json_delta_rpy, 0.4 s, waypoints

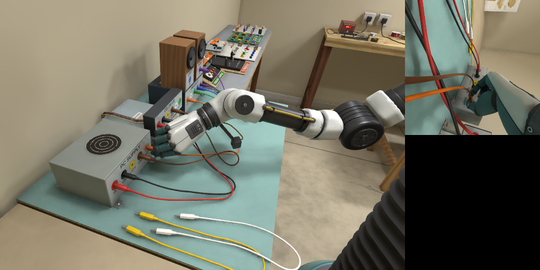R 712 -272 53, 77 -32 -56, 43 90 7, 0, tips 15 36 124, 17 57 125, 7 43 73, -10 40 65, -22 39 58. Base. Camera 677 229 464, -13 -80 -59, -99 11 6

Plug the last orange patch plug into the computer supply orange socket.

{"arm": {"position": {"x": 8.1, "y": -2.1, "z": 2.7}, "thumb": {"thumb_x": 3.9, "thumb_y": 29.3, "thumb_z": -13.9}, "index": {"index_x": 4.7, "index_y": -28.0, "index_z": -14.1}, "middle": {"middle_x": 0.0, "middle_y": 0.0, "middle_z": -4.1}, "ring": {"ring_x": 0.0, "ring_y": -0.1, "ring_z": -3.9}, "little": {"little_x": 1.1, "little_y": 1.0, "little_z": -3.6}}, "base": {"forward": 0.0, "left": -0.1, "turn_left": 0.0}}
